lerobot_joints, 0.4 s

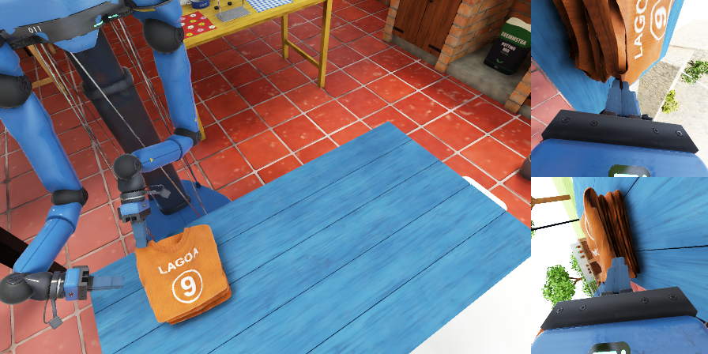R joints 24 12 97 65 -104 -166, 526 -203 874, 27 84 -47, -15 -45 -88, 0. L joints -49 4 120 -20 -80 -66, 461 -106 897, 69 -27 -67, 63 -24 74, 4. Torso joints 598. Base. Camera 1003 53 1676, -56 26 -79, 51 86 -7
{"right_j1.pos": 24.3, "right_j2.pos": 11.8, "right_j3.pos": 96.6, "right_j4.pos": 64.7, "right_j5.pos": -104.2, "right_j6.pos": -166.4, "right_grip.pos": 0, "left_j1.pos": -48.9, "left_j2.pos": 3.7, "left_j3.pos": 119.9, "left_j4.pos": -20.3, "left_j5.pos": -79.7, "left_j6.pos": -66.4, "left_grip.pos": 4, "t1.pos": 597.5, "forward.pos": 0.0, "left.pos": 0.0, "turn_left.pos": 0.0}

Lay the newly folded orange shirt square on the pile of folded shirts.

{"right_j1.pos": 24.4, "right_j2.pos": 11.8, "right_j3.pos": 96.6, "right_j4.pos": 64.7, "right_j5.pos": -104.2, "right_j6.pos": -166.4, "right_grip.pos": 0, "left_j1.pos": -49.1, "left_j2.pos": 1.6, "left_j3.pos": 122.5, "left_j4.pos": -22.0, "left_j5.pos": -73.9, "left_j6.pos": -67.2, "left_grip.pos": 1, "t1.pos": 597.5, "forward.pos": 0.0, "left.pos": 0.0, "turn_left.pos": 0.0}
